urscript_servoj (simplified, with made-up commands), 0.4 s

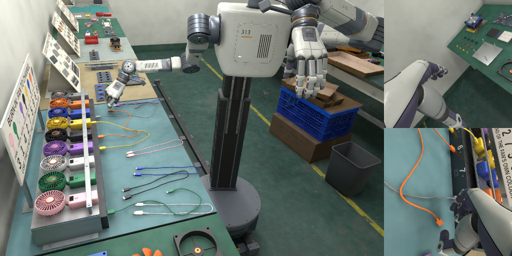R joints -47 -1 84 92 78 -56 -85, -86 -649 39, -12 -36 -93, 95 -32 0, 27, tips 16 18 107, 16 76 108, 6 43 74, -10 40 66, -21 39 60. L joints 104 12 -74 81 66 -97 64, 607 -15 498, 0 0 -100, -100 0 0, 96, tips 15 12 123, 21 -106 124, 4 -106 125, -13 -107 122, -28 -104 102. Torso joints 793. Base. Camera 1285 -321 791, -84 6 -54, 4 100 5
right: servoj([-0.8237, -0.0099, 1.4657, 1.5987, 1.3688, -0.9765, -1.4827])
right: rq_move(185)
right: set_thumb([0.016, 0.018, 0.107])
right: set_index([0.016, 0.076, 0.108])
right: set_middle([0.006, 0.043, 0.074])
right: set_ring([-0.010, 0.040, 0.066])
right: set_little([-0.021, 0.039, 0.060])
left: servoj([1.8078, 0.2148, -1.2888, 1.4175, 1.1457, -1.6844, 1.1221])
left: rq_move(0)
left: set_thumb([0.015, 0.012, 0.123])
left: set_index([0.021, -0.106, 0.124])
left: set_middle([0.004, -0.106, 0.125])
left: set_ring([-0.013, -0.107, 0.122])
left: set_little([-0.028, -0.104, 0.102])
set_torso([0.793])
set_base([0.000, 0.000, 0.0000])

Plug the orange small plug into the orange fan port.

right: servoj([-0.8330, 0.0300, 1.4568, 1.5390, 1.4096, -1.0280, -1.4840])
right: rq_move(210)
right: set_thumb([0.017, 0.027, 0.107])
right: set_index([0.017, 0.066, 0.108])
right: set_middle([0.006, 0.044, 0.075])
set_base([0.000, 0.000, 0.0003])
